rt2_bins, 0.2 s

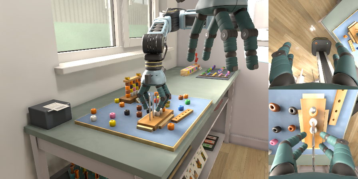R 459 -152 84, 0 0 -100, -70 71 0, 34, tips 18 -25 131, 19 25 131, -19 24 131, -19 -24 131. L 446 185 289, 0 0 -100, 0 -100 0, 112, tips 19 66 131, 19 -66 131, -19 -66 131, -19 66 131. Base. Camera 684 526 337, -21 -94 -26, -97 23 -4

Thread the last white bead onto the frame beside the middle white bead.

0 133 126 164 131 126 126 178 128 128 128 128 128 128 128 128 128 128 128 128 128 128 128 128 128 128 0 128 128 128 128 128 128 128 128 128 128 128 128 128 128 128
